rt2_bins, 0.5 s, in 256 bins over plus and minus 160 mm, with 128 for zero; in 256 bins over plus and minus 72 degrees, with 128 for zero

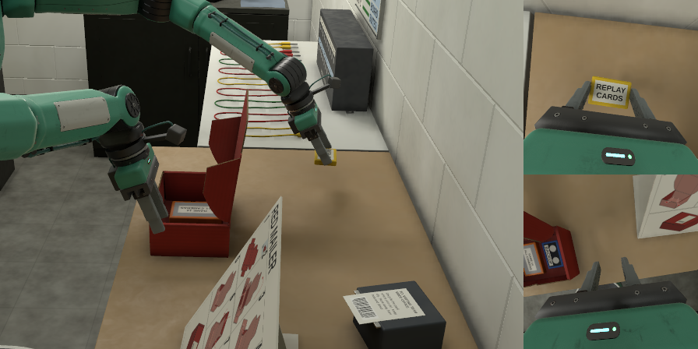R 509 -264 162, 34 -1 -94, -2 -100 1, 40. L 856 200 88, 49 -5 -87, -11 -99 -1, 74. Base. Camera 631 -1336 773, 4 90 -44, 100 -3 4

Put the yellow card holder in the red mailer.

0 128 128 128 128 128 128 162 128 128 194 128 128 128 89 128 128 128
